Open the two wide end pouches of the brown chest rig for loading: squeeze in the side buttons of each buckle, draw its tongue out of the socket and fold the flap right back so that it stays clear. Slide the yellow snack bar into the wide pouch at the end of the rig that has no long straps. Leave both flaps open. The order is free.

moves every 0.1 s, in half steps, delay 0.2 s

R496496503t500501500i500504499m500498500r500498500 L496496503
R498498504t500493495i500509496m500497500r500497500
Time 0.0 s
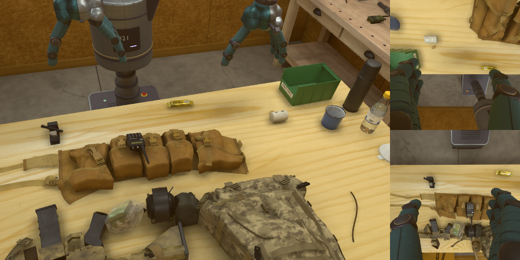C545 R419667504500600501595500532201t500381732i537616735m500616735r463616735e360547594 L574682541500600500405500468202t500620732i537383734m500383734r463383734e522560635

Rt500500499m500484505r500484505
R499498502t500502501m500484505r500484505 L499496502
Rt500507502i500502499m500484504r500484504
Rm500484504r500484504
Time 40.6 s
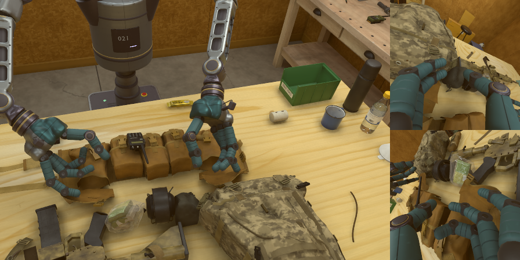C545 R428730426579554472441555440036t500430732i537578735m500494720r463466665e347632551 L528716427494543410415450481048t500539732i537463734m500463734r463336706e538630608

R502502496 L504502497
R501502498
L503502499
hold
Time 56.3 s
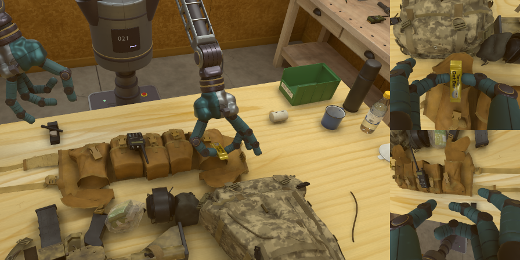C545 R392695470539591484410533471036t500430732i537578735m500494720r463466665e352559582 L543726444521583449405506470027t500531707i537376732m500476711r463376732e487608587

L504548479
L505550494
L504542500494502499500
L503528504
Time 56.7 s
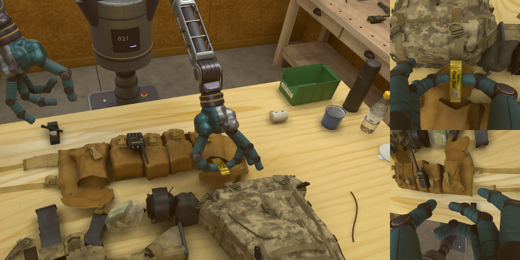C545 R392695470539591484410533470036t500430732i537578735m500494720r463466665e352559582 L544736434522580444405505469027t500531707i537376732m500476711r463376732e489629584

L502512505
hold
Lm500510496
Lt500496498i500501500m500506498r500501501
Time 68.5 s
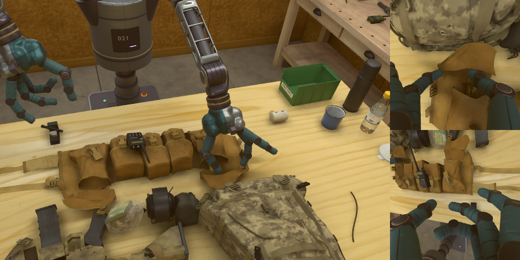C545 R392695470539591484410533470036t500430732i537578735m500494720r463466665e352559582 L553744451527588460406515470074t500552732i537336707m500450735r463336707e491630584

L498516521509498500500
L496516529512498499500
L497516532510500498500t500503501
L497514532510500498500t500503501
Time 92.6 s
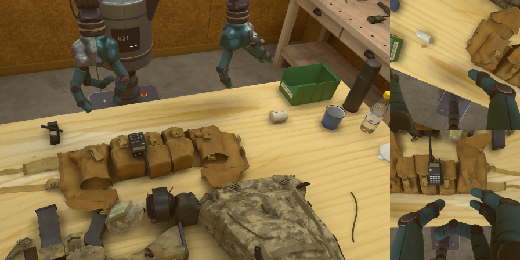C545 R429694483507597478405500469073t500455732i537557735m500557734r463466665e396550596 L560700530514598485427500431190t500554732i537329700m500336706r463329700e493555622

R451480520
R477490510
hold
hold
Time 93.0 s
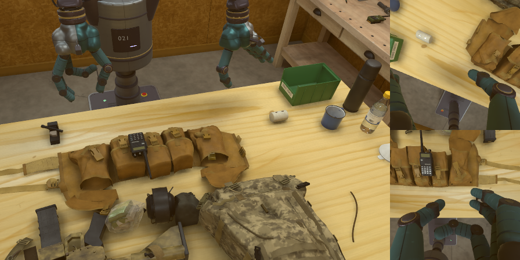C545 R417690488508598479405501468073t500455732i537557735m500557734r463466665e389545599 L560700530514598485427500432190t500554732i537329700m500336706r463329700e493555622

hold
hold
R496496503
hold
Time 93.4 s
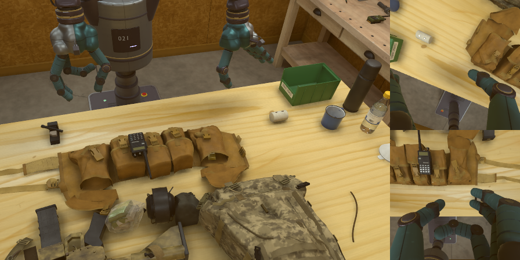C545 R416690488507598481405500469073t500455732i537557735m500557734r463466665e389546599 L560700530514598485427500432190t500554732i537329700m500336706r463329700e493555622

L499496502
hold
hold
hold
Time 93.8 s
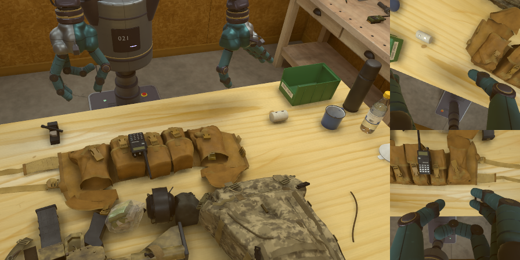C545 R416690488507598481405500469073t500455732i537557735m500557734r463466665e389546599 L560700530514598485427500432190t500554732i537329700m500336706r463329700e493555622

hold
hold
hold
hold
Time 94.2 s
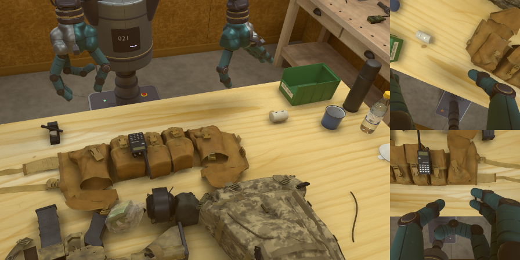C545 R416690488507598481405500469073t500455732i537557735m500557734r463466665e389546599 L560700530514598485427500431190t500554732i537329700m500336706r463329700e493555622

hold
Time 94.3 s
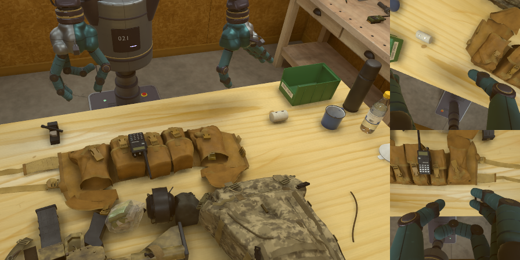C545 R416690488507598481405500469073t500455732i537557735m500557734r463466665e389546599 L560700530514598485427500431190t500554732i537329700m500336706r463329700e493555622

R499496502
done
